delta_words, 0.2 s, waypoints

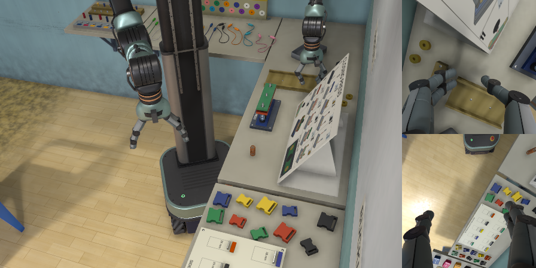R -177 780 830, 0 100 0, 98 0 19, 126, tips 0 -75 146, 12 74 147, -12 74 147. L 375 1007 1374, 5 100 -8, -100 5 -5, 44, tips 0 31 145, 12 -30 146, -12 -30 147. Base. Camera 1102, -5 68 73, 100 8 0

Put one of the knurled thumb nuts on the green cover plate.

R right 0t500500500i500500500m500500500 L right 47 down 26 away 8 tipnear 1 ccw 7 tipright 1 open 2t500501500i500499500m500499500 B500500500
